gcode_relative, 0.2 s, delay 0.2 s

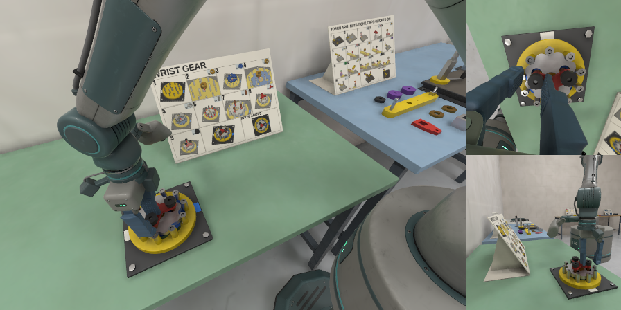R 500 356 79, 0 0 -100, 79 -61 0, 36. Camera 174 368 499, 57 -45 -69, -65 -76 -4

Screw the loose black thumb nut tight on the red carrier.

G91 G1 X2.4 Y3.9 Z-0.3 A0.0 B0.0 C16.9 S35.8
